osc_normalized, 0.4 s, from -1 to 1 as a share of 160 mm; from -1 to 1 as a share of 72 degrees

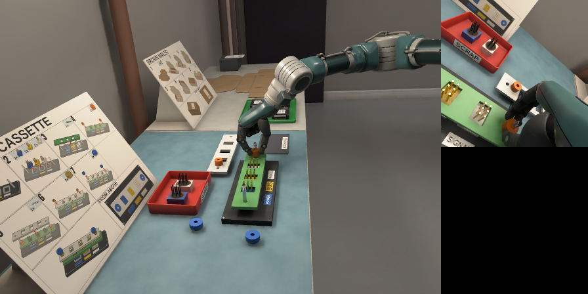R 600 -276 914, -1 0 -100, 100 -7 -1, 15, tips 15 30 125, 23 59 126, 6 61 126, -10 43 56, -22 42 51. Base. Camera 542 588 1325, 16 -90 -42, -99 -13 -9

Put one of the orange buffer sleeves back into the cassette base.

[-0.001, 0.000, -0.033, 0.000, 0.000, 0.000, 0.99, 0.000, 0.000, 0.000, 0.000, 0.000, 0.000, 0.000, 0.000, 0.000, 0.000, 0.000, 0.000, 0.000, 0.000, 0.000, 0.000, 0.000, 0.000]
